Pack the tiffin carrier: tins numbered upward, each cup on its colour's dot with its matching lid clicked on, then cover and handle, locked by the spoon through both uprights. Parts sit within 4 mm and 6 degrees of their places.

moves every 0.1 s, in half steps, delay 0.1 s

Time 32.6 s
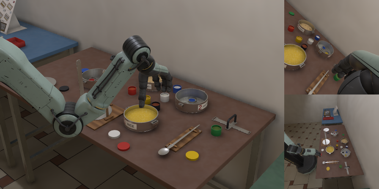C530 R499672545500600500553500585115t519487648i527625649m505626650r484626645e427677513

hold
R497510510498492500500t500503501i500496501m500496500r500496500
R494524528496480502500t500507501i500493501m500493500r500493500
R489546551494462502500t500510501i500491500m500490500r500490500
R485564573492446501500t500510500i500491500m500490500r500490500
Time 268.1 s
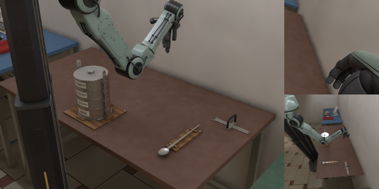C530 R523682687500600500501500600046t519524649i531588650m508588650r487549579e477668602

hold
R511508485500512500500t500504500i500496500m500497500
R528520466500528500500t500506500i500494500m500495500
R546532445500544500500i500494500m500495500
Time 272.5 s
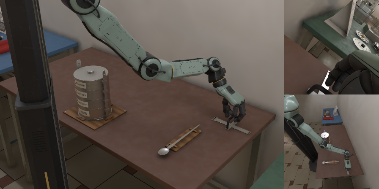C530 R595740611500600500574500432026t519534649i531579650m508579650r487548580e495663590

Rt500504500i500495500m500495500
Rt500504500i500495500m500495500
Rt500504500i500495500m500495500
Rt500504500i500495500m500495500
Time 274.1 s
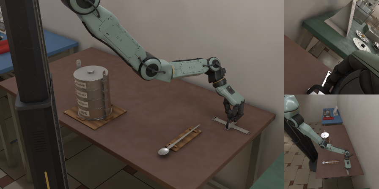C530 R595740611500600500574500432005t520543648i531568650m508568650r487549573e495663590

R500496500
R500484500r500501497
R500472500
R500460500
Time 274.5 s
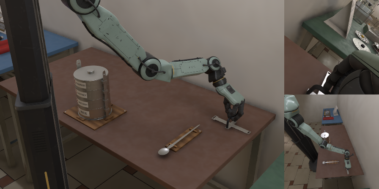C530 R595738611500600500574500432005t520543648i531568650m508568650r487550569e494664590

R500456500r500501498
R500460500
R500468500
R500482500
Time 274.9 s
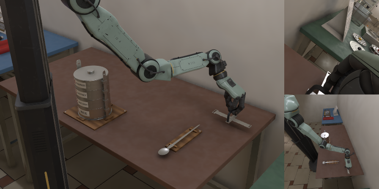C530 R595729611501600500574500432005t520543648i531568650m508568650r487551567e493665589

R500494500
hold
hold
R501482514
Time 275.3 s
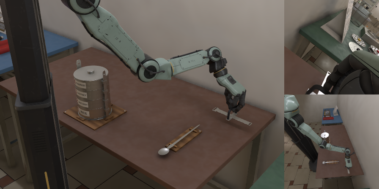C530 R595728612500600500574500432005t520543648i531568650m508568650r487551567e493665589

R504458534
R504432558
R505414574498500500500
R505404584
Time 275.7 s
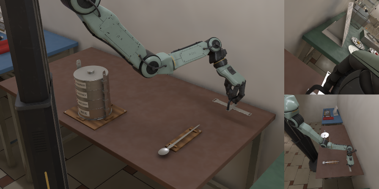C530 R596712625501600499574499432005t520543648i531568650m508568650r487551567e496660596

R501400586
R493398586500500500500
R485398585
R475400583498498500500
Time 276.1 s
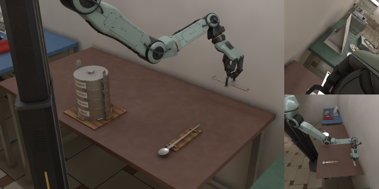C530 R594692642501600499573498432005t520543648i531568650m508568650r487551567e501649608

R469402582
R467406580500498500500
R471412572500498500500
R479434553
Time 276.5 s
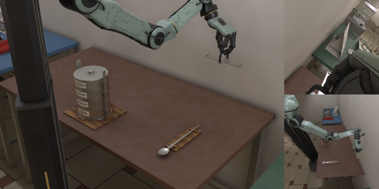C530 R587669661502600498575497433005t520543648i531568650m508568650r487551567e501639620

R486456535500498500500
R493480516
R500492504500500500500
hold
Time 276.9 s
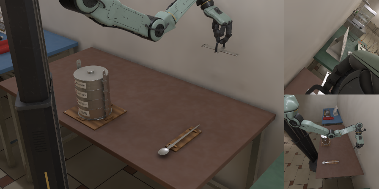C530 R586665664502600498575497434005t520543648i531568650m508568650r487551567e501635624

hold
hold
B497500500
B492500501
B486500501
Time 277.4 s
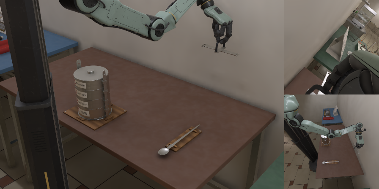C530 R584666664502600498575497434005t520543648i531568650m508568650r487551567e499635624

B480500501
B474500501
B469500502
B464500503
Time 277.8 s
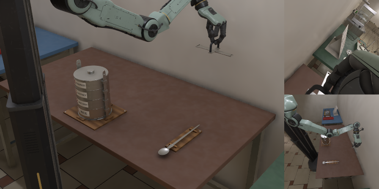C530 R575665663502600498575497434005t520543648i531568650m508568650r487551567e488635622

B459500503
B455500503
R496498498 B451500503
B447500504
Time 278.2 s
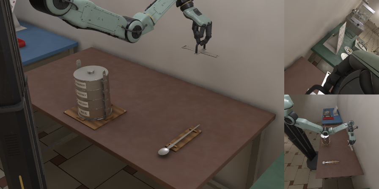C530 R553665660502600498576497435005t520543648i531568650m508568650r487551567e468635619

B443500504
B441500504
R498498500 B439500504
B437500504
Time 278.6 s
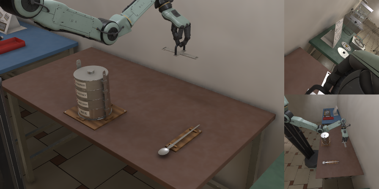C530 R529666657502600498576497436005t520543648i531568650m508568650r487551567e442635614

B436500504
B436499505
B436499505
B436500503
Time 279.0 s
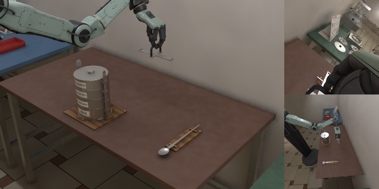C530 R499665654502600498578497437005t520543648i531568650m508568650r487551567e413635610

B437500502
B439500504
B441500504
B444500504
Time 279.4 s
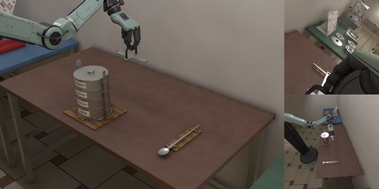C530 R471665649502600498578497437005t520543648i531568650m508568650r487551567e386635604

Rt501511497i498493498m499494497 B447500504
B451500503
B455500503
B459500503
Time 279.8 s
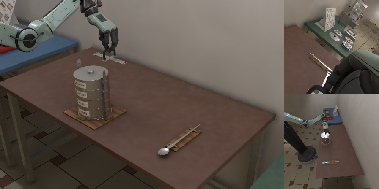C530 R448665645503600498579497438005t519543648i530567650m508567649r487551567e363635600

B464500503
B469500502
B475500502
B480500501
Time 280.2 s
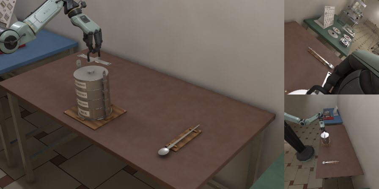C530 R432665643503600498579497439005t519543648i530567650m507567649r487551567e349635597

B486500500
B492500500
hold
hold
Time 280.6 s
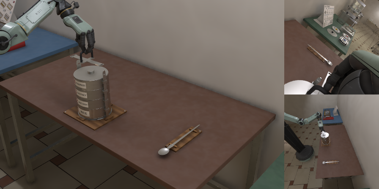C530 R427665642503600498579497439005t519543648i530567650m507567649r487551567e345635596

R509510513500506500500
R514518525500512500500
R512522527498512502500
R509524521498508502500
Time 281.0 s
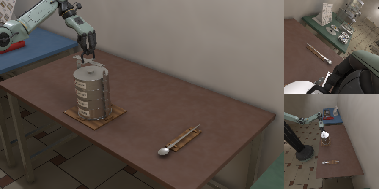C530 R429669646502600497575497434005t519543648i530567650m507567649r487551567e348627600

R505514510500504500500
hold
R500498500
R498500500
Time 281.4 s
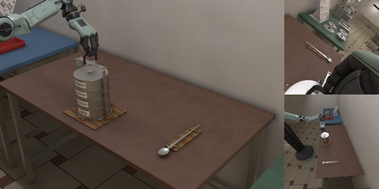C530 R430671647501600497574497432005t519543648i530567650m507567649r487551567e349623601

hold
R496506502502498498500
R494510502504498496500
R494514500t500511497
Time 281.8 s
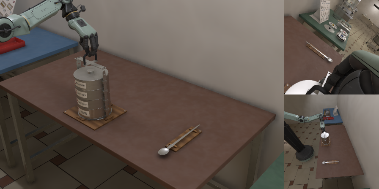C530 R429672648503600499574497433005t519543648i530567650m507567649r487551567e347627600

R498516500502500500500
R500516500
R500520500
R500520500
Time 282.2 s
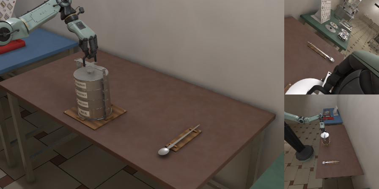C530 R429675648503600500574498433004t519544648i530567650m507567649r487551567e347628600

Rm500496499
Ri500496499
Ri500497499
Rt501505498m500498499
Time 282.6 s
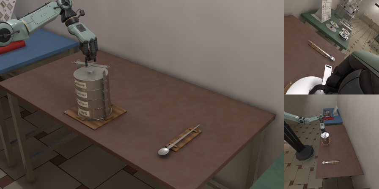C530 R429676648503600500574498433000t519550647i530563649m507563648r487551567e347628600

hold
Rt501505499
Ri499497499
R498498498
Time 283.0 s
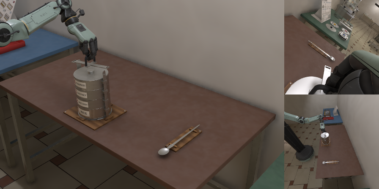C530 R429677648503600499574498433000t519550647i530563649m507563648r487551567e347628600

Rm500497499
Ri500496498
Rt501505498
R500496500t501506498
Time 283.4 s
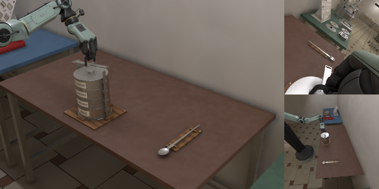C530 R429676648503600500574498433000t519550647i530562648m508562648r487551567e347628600

R500488500i499497499
R500484500
hold
hold
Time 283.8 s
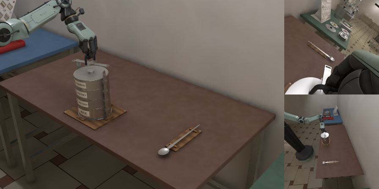C530 R429674648503600499574498433000t519550647i530563649m508562648r487551567e347628600

Rt501507497
hold
R498500500500504498500
R498500500502512498500
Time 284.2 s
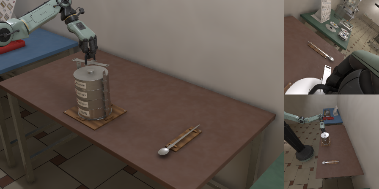C530 R429674648503600499574498433000t519551646i530563649m508562648r487551567e347628600

R498500500506520498500t500494502i501504501m501500502r500497513
R500502502508528497500t500497501i500502501m500502501
R500504500506530496500t501502500i500499500m500500499r500499507
R500500500504524498500t501510497i499495499m499497498r500501497
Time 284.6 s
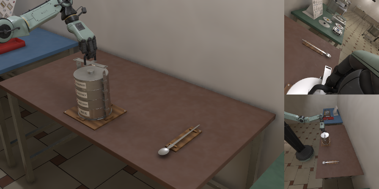C530 R429675648506600504559499419000t519548648i530565650m508563649r487548579e349621602

R498500500504514498500r500500496
R498500500502506500500i499495498m500496498r500500497
Rm500496499r500500497
Rr500500497
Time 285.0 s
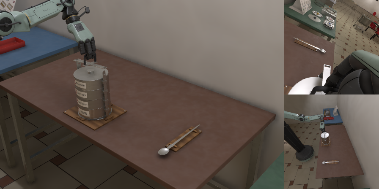C530 R429675648507600505553501415000t519550647i530563649m508562648r487549574e350617603

Rt501507498r500501497
R500498500502502496500r500501497
R498498498508508493500r500501497
R496500498513512491500t501508497
